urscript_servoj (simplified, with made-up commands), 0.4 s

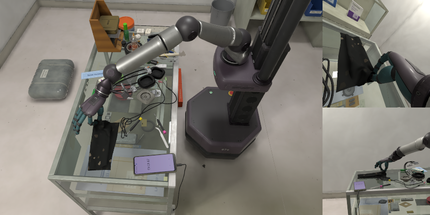R joints -30 62 -3 47 53 30 -64, 705 455 771, 16 24 -96, 53 79 29, 35, tips 22 31 126, 20 39 110, 4 123 122, -14 121 116, -35 111 98. Torso joints 471. Camera 385 966 1631, 3 -58 -81, -100 -6 0
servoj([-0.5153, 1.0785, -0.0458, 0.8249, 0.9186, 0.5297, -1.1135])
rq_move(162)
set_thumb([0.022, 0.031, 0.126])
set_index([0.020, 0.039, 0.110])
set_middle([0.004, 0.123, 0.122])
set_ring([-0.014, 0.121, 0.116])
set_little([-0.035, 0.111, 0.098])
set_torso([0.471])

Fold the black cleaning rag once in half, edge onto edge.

servoj([-0.4957, 1.0837, -0.0415, 0.8138, 0.9040, 0.5775, -1.1349])
rq_move(201)
set_thumb([0.022, 0.034, 0.125])
set_index([0.019, 0.036, 0.108])
